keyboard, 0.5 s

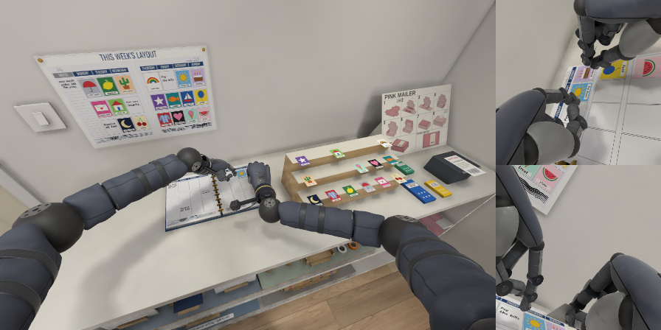R 5 524 538, -22 65 73, -6 -75 66, 0, tips 15 40 124, 17 50 125, 6 45 63, -10 43 56, -22 42 50. L -98 557 512, 2 100 3, -54 3 -84, 0, tips 33 -78 94, 29 -110 122, 6 -41 64, -10 -37 59, -22 -38 54. Base. Head -9 42. Camera 605, 0 67 74, 100 0 0

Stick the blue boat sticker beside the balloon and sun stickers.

R> a8 f39 s5 i1 thumb 1 0 -1
